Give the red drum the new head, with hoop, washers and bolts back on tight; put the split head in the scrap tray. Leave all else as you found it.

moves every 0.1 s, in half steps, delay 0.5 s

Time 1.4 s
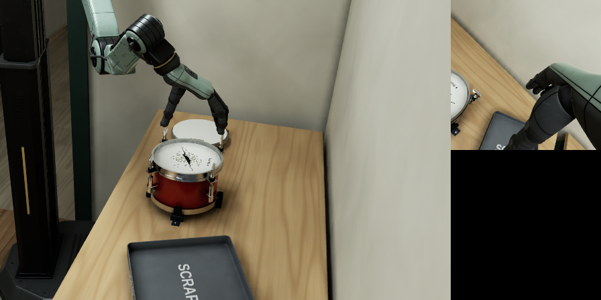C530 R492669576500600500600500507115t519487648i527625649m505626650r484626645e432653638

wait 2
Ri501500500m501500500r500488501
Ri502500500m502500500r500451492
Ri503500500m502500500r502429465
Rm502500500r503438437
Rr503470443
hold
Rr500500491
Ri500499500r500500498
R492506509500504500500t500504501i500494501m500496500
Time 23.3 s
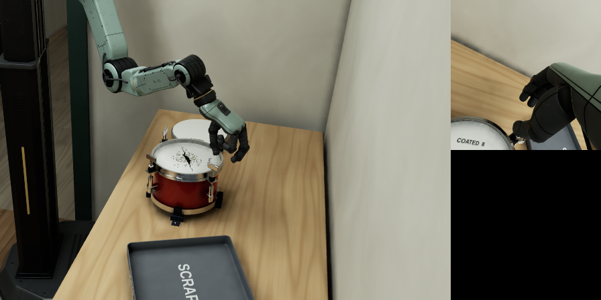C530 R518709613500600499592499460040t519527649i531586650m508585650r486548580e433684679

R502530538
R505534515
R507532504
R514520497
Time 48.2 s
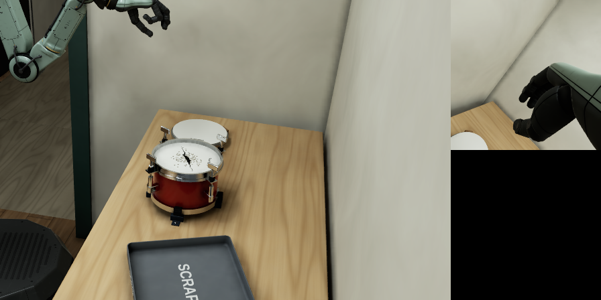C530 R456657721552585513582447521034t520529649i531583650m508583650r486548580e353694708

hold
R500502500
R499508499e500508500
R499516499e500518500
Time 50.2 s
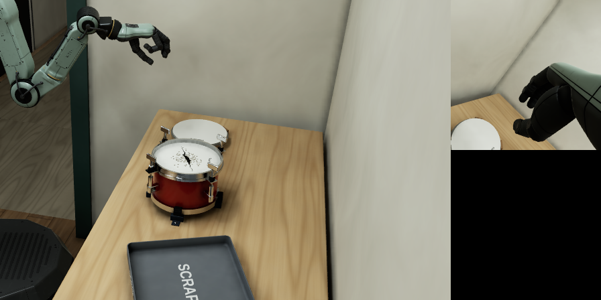C530 R457683721551585513582447521034t520529649i531583650m508583650r486548580e351718708

R500540500e500540500
R500540500e500540500
R500540500e500540500
R500538500e503540500
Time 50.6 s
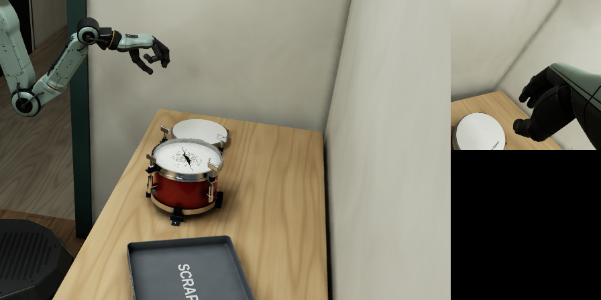C530 R457692721551585513582447521034t520529649i531583650m508583650r486548580e351727708

R500538500e503540500
R500542500e497542500
R500542500e497540500
R499538501e500540500
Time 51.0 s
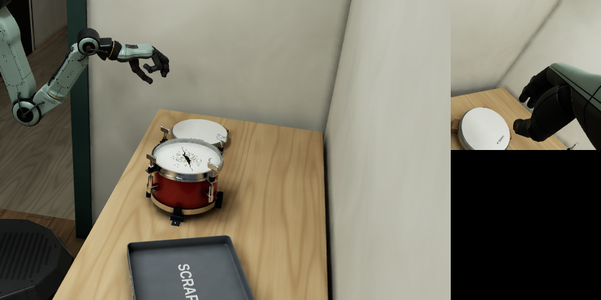C530 R457700721551585513582447521034t520529649i531583650m508583650r486548580e351735708

R500536500e503540500
R500540500e500540500
R500542500e499540499
R500540500e500540500
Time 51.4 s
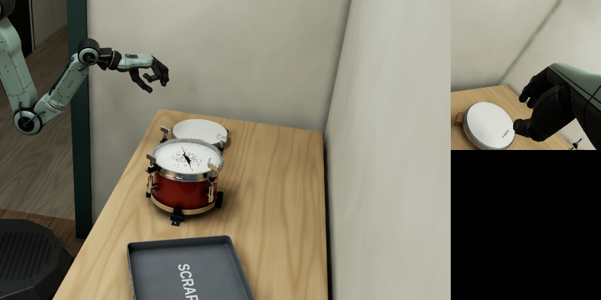C530 R457709721551585513582447521034t520529649i531583650m508583650r486548580e351744708

R500534500e506538500
R500528500e513538498
R500518500e510528498
R500510500e504512498
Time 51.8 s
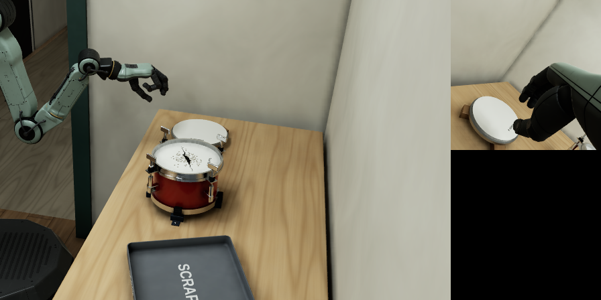C530 R457718721551585513582447521034t520529649i531583650m508583650r486548580e351753708

hold
hold
hold
hold
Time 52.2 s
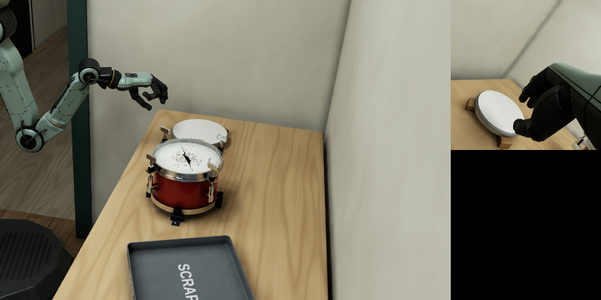C530 R457726721551585513582447521034t520529649i531583650m508583650r486548580e353762708

R483502498
R472504495
R479502496
hold
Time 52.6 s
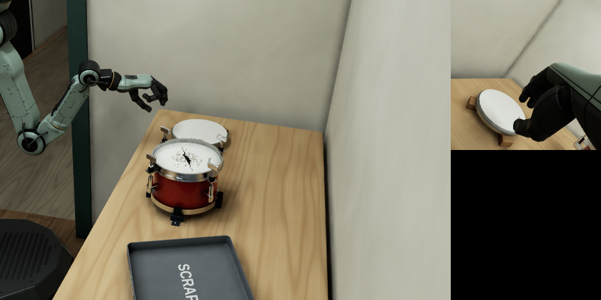C530 R457727721551585513582447521034t520529649i531583650m508583650r486548580e353763708

hold
hold
R501512501503500494500
R507526501504500487500
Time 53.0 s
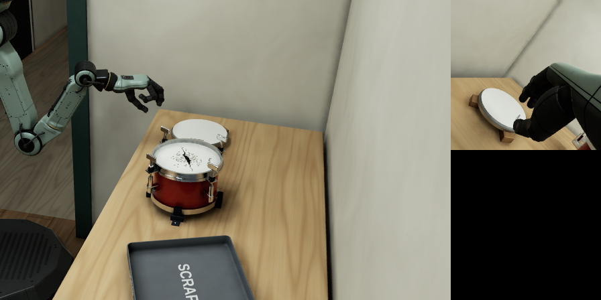C530 R454727721551585513582447521034t520529649i531583650m508583650r486548580e350764708

R513540504504500482500
R517550505505500477500
R517556505508500474500
R518558504508500472500
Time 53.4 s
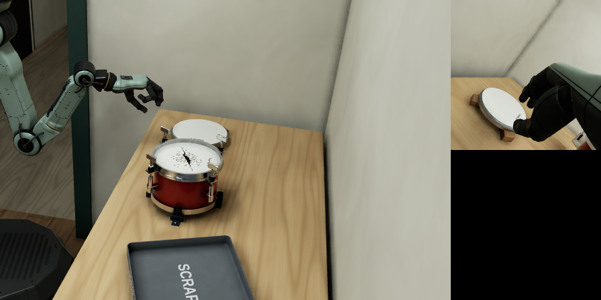C530 R454727721552584513582446521034t520530649i531583650m508583650r486548580e350764708

R518556504506500473500
R517552502507500476500
R518550504505500480500
R520552505505500483500
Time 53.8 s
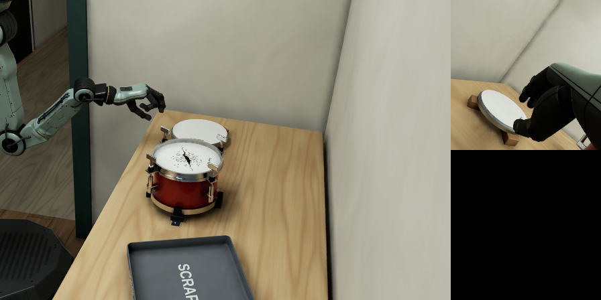C530 R457736722563576517573435519034t520530649i531583650m508583650r486548580e336766709

R528546508504502487500
R540540508503502491500
R547524512501500493500
R546510513
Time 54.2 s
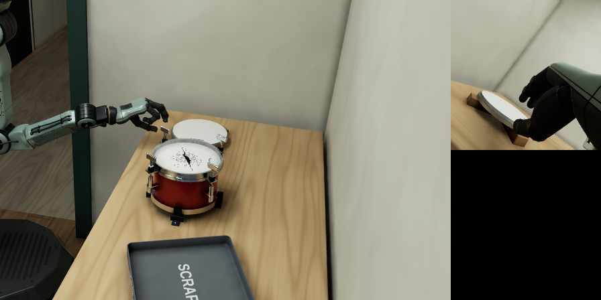C530 R462747723576561520559421516034t520530649i531583650m508583650r486548580e322767711

R540502510
R536502509t499498500
R528500508
R520500505
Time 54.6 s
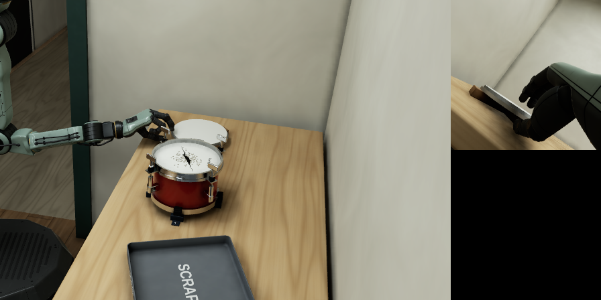C530 R469756724582554521552416513034t520530649i531583650m508583650r486548580e323767711

R511500503t500497501
hold
Rt500497501
hold
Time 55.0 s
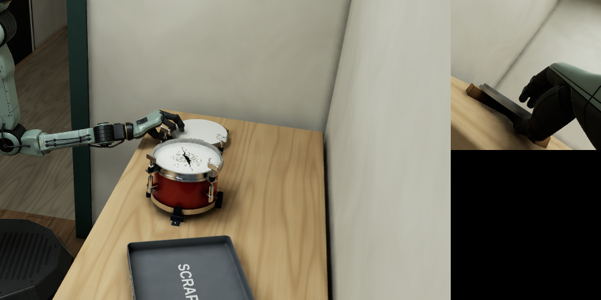C530 R478757727582553521551415513032t520531648i531583650m508583650r486548580e331767710

Rt500496500
Rt500503500i500496500m500497500
Rt500505500i500494500m500495500
hold
Rt500505500i500494500m500495500
Rt500505500i500494500m500495500
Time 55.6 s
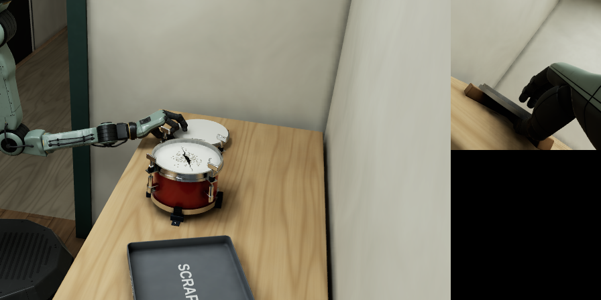C530 R480757727582553521551415513033t519530649i531583650m508583650r486548580e334767710

Rt500501500i500494500
Rt500499500i500499500m500495500
Rt501513496i499493498m500495498r500500499
Rt503527491i498488495m500491495r500500496
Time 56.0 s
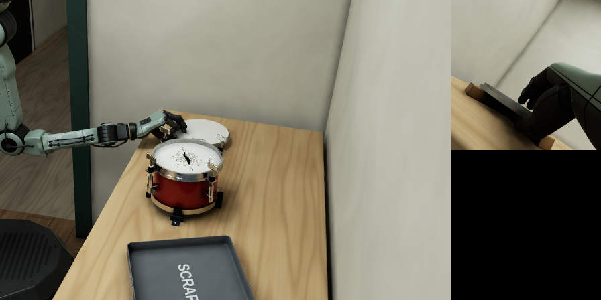C530 R480757727582553521551415513024t520534649i531578650m508578650r486548580e334767710

Rt504537486i497483494m499486493
Rt503533487i497483493r500500496
Rt503529488i497482493m499483492r500500497
Rt503528489r500500497
Rr500501497
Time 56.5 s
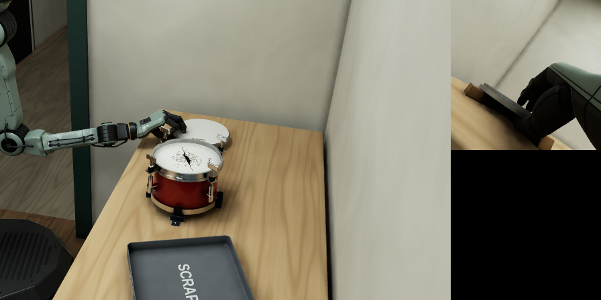C530 R480757727582553521551415513020t520534649i531574651m508574650r486548579e334767710

Rt503527490r500501497
R500504500
R500496500r500501497
R501486499
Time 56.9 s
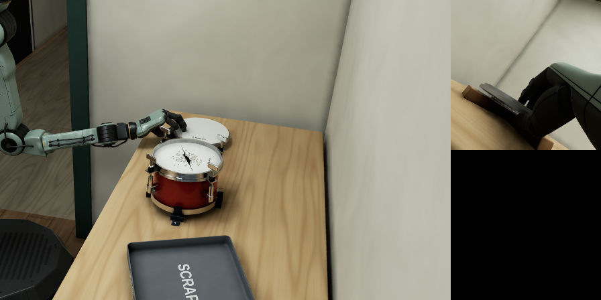C530 R480756727583551521550414513014t520541647i530574650m507576650r486548575e334767710

R503476500
R507464501i498481493r500501498
R514454503
R520446505t501522491i497481493r500501499
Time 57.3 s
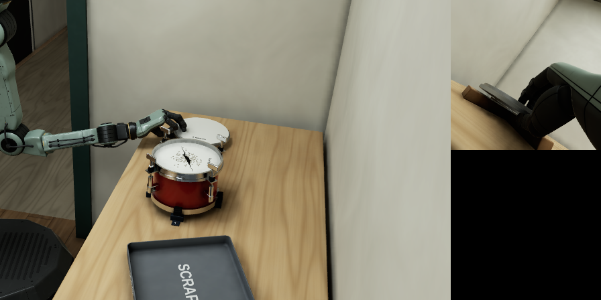C530 R480755727583551521549414512014t520541647i530574650m508575650r486549571e334767710

R528438508
R538430509
R546424510
R534422505500498503500t501514495i498484494m500490496
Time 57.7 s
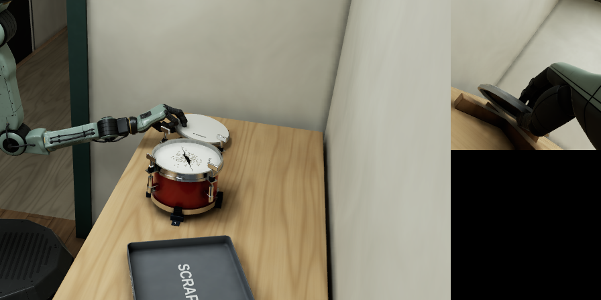C530 R481749728583551521550414512009t521545647i531574650m508573649r486550569e336766710

R508420488499494501500
R477424472499492501500t501515494i498485494m500490496
R452432460500490500500t501516494m499489495
R441440455501488499500
